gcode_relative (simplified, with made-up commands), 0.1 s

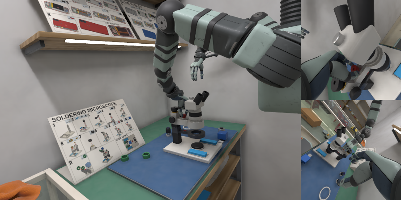R 471 -239 344, -1 0 -100, 9 100 0, 65, tips 12 1 104, 20 78 106, 6 78 105, -8 34 55. L 455 -22 190, 1 1 -100, 16 99 1, 9, tips 14 -25 104, 13 -55 105, 5 -38 58, -9 -35 52. Base. Camera 41 677 420, 65 -74 -18, -76 -65 -11

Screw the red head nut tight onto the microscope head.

T1 G91 G1 X0.0 Y0.0 Z0.0 A0.0 B0.0 C0.0 S64.1
T2 G91 G1 X0.0 Y0.0 Z0.0 A0.0 B0.0 C0.0 S0.0
T2 M100 (thumb) -1.2 -0.3 0.0
